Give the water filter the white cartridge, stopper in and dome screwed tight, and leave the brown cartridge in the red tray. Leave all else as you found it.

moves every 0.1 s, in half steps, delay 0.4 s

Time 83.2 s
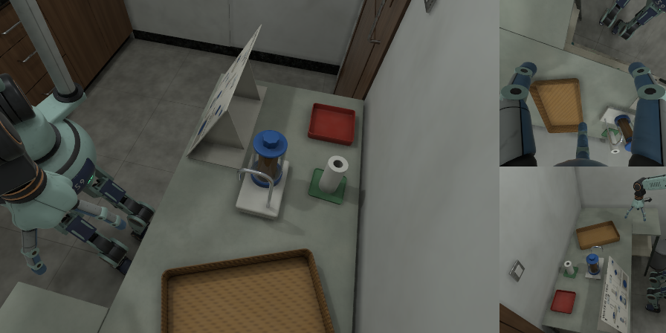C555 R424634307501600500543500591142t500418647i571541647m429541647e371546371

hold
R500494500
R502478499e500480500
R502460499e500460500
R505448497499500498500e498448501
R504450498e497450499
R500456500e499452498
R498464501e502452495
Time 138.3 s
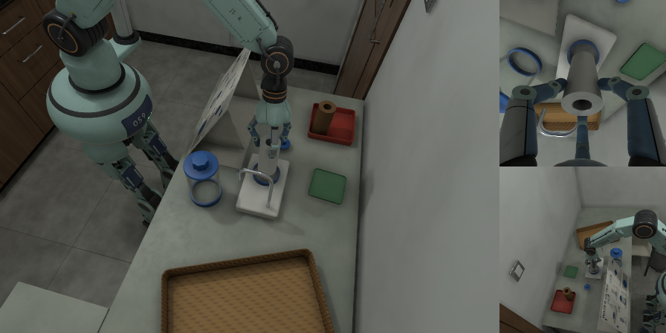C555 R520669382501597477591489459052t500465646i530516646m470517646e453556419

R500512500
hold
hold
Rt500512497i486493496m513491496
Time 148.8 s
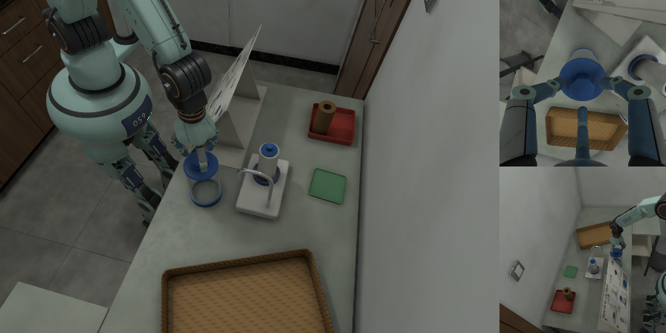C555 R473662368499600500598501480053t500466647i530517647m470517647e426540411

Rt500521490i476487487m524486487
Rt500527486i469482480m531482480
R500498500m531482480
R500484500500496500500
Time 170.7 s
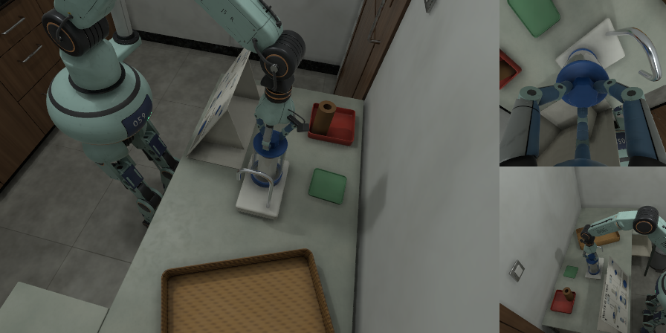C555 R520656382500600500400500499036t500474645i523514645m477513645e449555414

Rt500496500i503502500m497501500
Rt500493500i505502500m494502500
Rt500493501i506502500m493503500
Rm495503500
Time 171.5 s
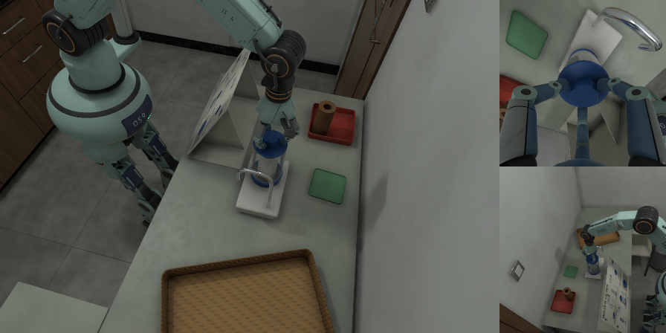C555 R520656382500600501403500524054t500465646i530518646m469517646e450555414

R501498502500414500500
R500500500500402500500
R500500500500398500500
R500500500500398500500
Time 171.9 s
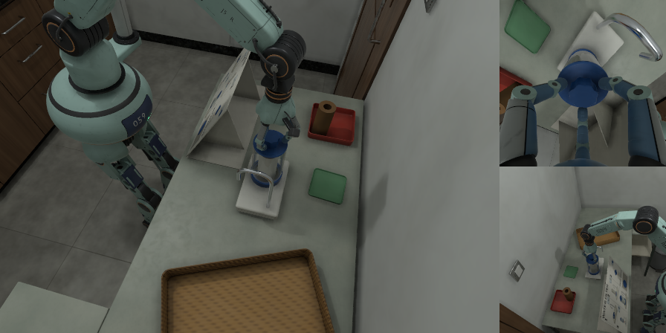C555 R520656381500600500400500498056t500464646i531518646m469518646e449555414

R500498500500398500500
R500500500500398500500
R500500500500400500500
R500500500501398502500
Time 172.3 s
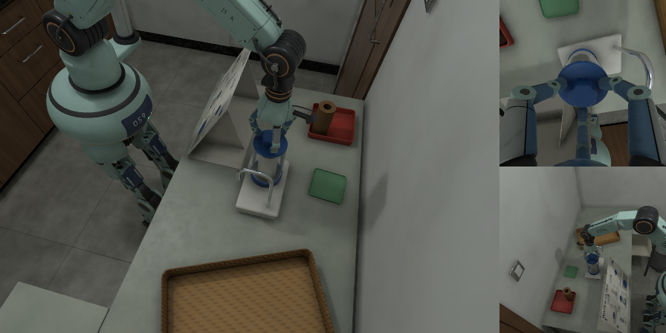C555 R520656381500600500436500423056t500464646i531518646m469518646e449555414

R500500500501400502500
R500500500502398499500
R500500500502398499500
R499500498500398500500
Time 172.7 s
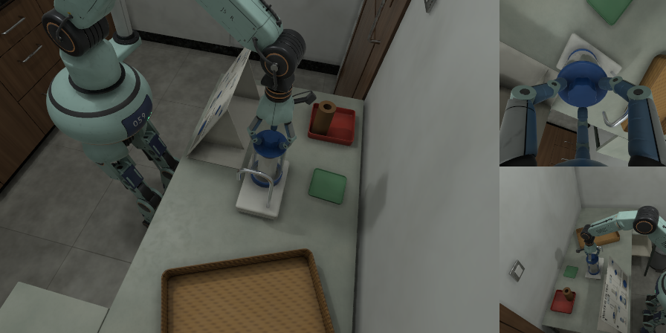C555 R520656381500600500497500400056t500464646i531518646m469518646e449554414

R500500500500398500500
R500500500500408500500t500511501i491495501m509495501
R500502500501426502500
R500502500501450502500t500507500i491495500m509495500
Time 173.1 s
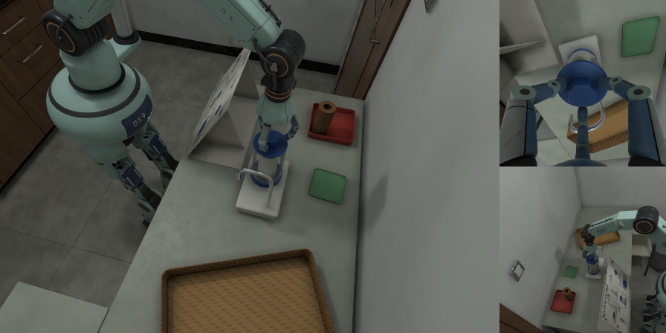C555 R520656381500600500575500433056t500464646i531518646m469518646e449554414

R500502500500478500500t500506497i492496497m507496497
Rt500516492i482489490m519490490
Rt500525487i473483482m529484482
Rt500526487i471482481m530483481
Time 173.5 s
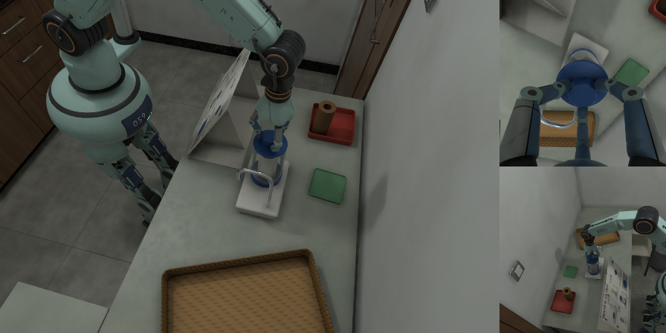C555 R520656382500600501597500474040t500472648i524514647m475514647e450555414

R502498499500512500500m530483481
R502498499500536500500i472482481
R502498499500562500500
R502500499499584498500
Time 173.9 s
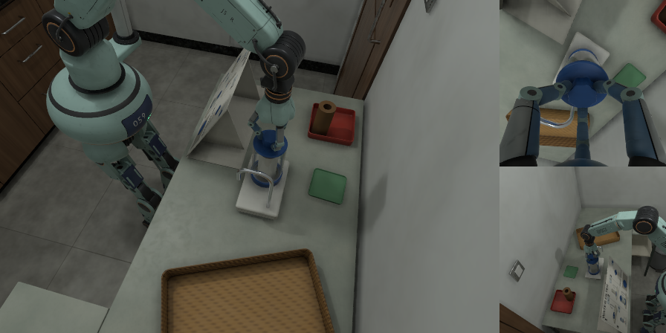C555 R520656382500600500597500476037t500474646i522514646m477513645e450555414

R500500500499598498500
R500500500500600500500
R502502499500600500500
R502502499498600501500
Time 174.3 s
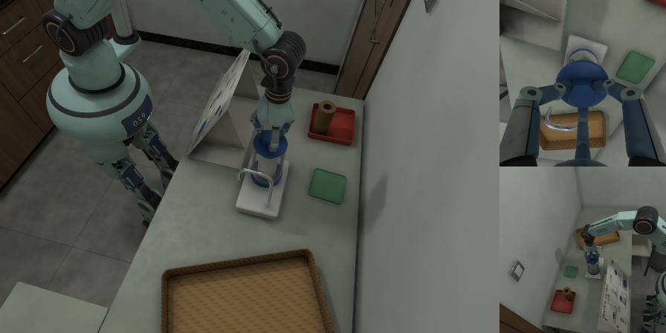C555 R520657381500600500578500437036t500473646i522513645m477513645e450555413

R502502499498602501500
R502504499500600500500
R500504500499600498500
R500504500498600501500
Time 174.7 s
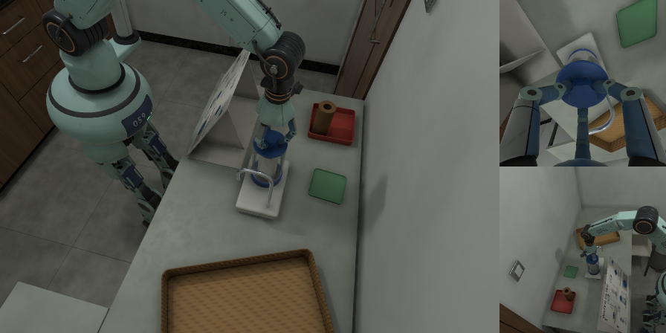C555 R520657381500600500513500401036t500474646i522513645m477513645e450555413

R503504501498590501500
R504504498500574500500i469484481m526479482
R503504496500552500500
R504504495500524500500i466487481m522476483
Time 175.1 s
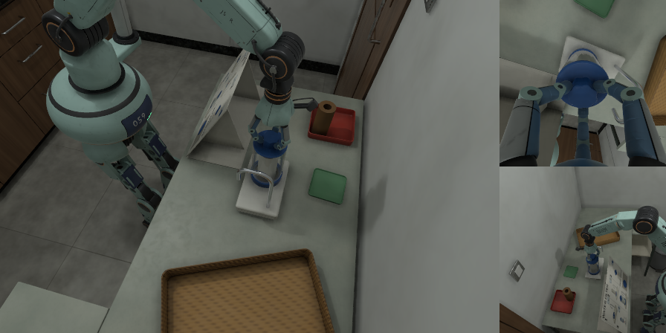C555 R520657382500600500442500419036t500474645i524512645m479515645e450555413

Ri464488480m522475482
R503504496
Ri464489480m521474482
R503504496498510501500
